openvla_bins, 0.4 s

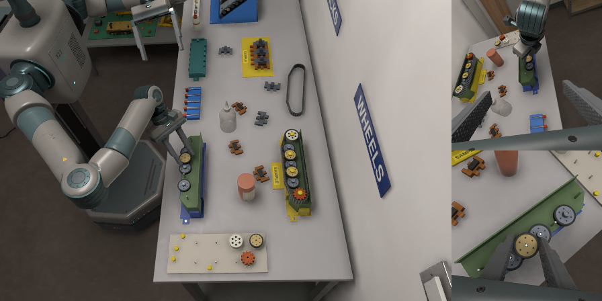R -148 22 1205, 38 74 55, -71 62 -34, 45. L -222 -346 1178, 23 96 15, -96 20 20, 128. Base. Camera 1122, -6 -54 -84

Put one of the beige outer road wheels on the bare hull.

128 129 129 128 128 128 120 128 128 128 128 128 128 255 128 128 128
